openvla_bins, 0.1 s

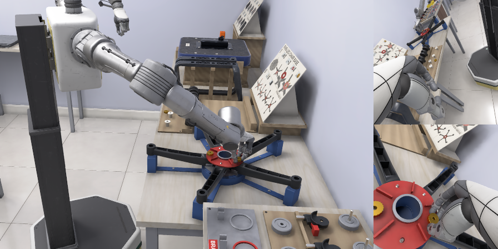R 195 127 1398, -4 89 46, 67 -31 67, 17, tips 16 35 134, 26 69 135, 7 67 135, -11 47 60. L -380 -515 2118, -4 89 46, -54 -40 74, 4, tips 17 -36 122, 19 -66 124, 7 -47 80, -11 -43 71. Base. Camera 1620, 4 -89 -46

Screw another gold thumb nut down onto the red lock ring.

128 128 128 129 130 128 6 128 128 128 128 128 128 128 128 128 128 128 128 128 128 128 128 128 128 9 128 128 128 128 128 128 128 128 128 128 128 128 128 128 128
